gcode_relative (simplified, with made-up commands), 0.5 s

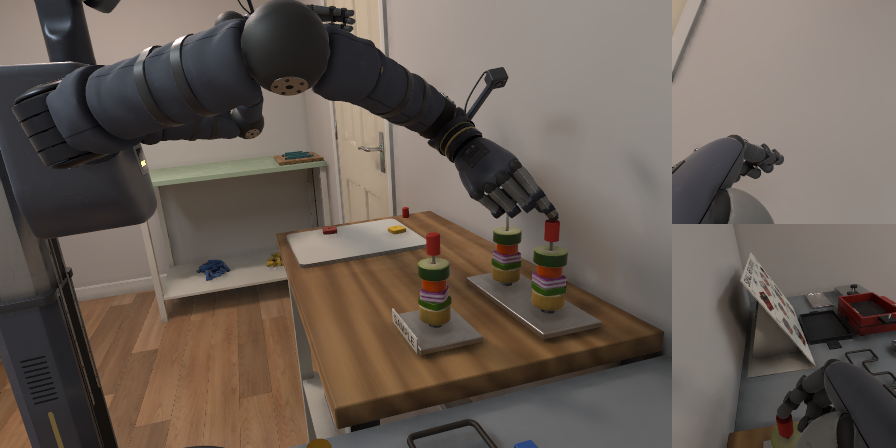R 656 -452 156, 57 -36 -74, -50 -86 4, 19, tips 15 23 125, 17 70 125, 6 43 74, -10 40 66, -22 39 60. L 548 19 477, 68 -67 -30, -73 -57 -36, 96, tips 15 12 123, 21 -106 124, 4 -106 125, -13 -107 122, -28 -104 102. Camera 207 -906 324, 30 91 -28, 94 -33 -9

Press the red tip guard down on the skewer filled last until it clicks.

T1 G91 G1 X6.8 Y62.1 Z31.1 A-0.1 B-0.3 C9.2 S20.3
T1 M100 (index) 2.0 1.1 -0.4
